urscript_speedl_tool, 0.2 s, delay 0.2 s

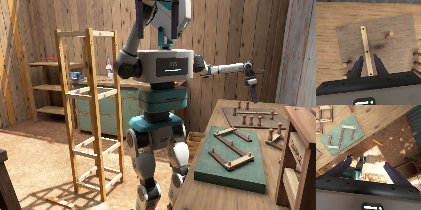R 1 -29 833, 0 100 0, -87 0 -50, 128. L 696 402 1529, 25 97 -5, -16 -1 -99, 40. Base. Camera 515, 0 27 96, 100 1 0

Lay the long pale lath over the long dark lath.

speedl(in_tool([0.000, 0.000, 0.000, 0.00, 0.00, 0.00]), a=5) # right
rq_move(0) # right
speedl(in_tool([-0.001, 0.000, 0.003, 0.00, 0.00, 0.00]), a=5) # left
rq_move(176) # left
set_base([0.000, 0.000, 0.00])
